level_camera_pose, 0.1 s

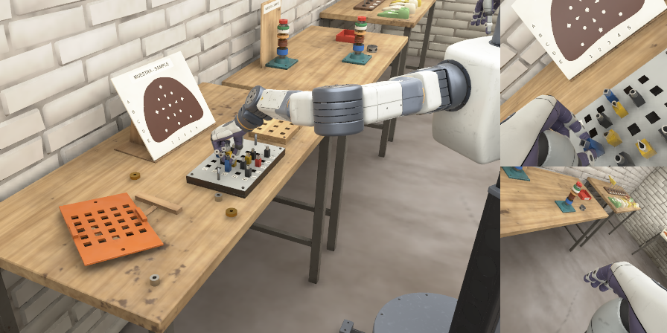R 772 398 1666, 0 100 0, 2 0 100, 96, tips 15 -12 123, 21 106 124, 4 106 125, -13 107 122, -28 104 102. L -60 662 1219, -3 100 1, 90 3 -43, 2, tips 15 -34 124, 16 -58 125, 7 -45 63, -10 -43 56, -22 -42 51. Base. Camera 726, 0 49 87, 100 0 0
R693600666500600500502500600096t500500500i500500500m500500500r500500500l500500500 L485666555497600501590503457002t500500500i500500500m500500500r500500500l500500500 B500500500

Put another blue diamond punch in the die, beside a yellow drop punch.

L485668555497600501590503457000t501492498i502508498
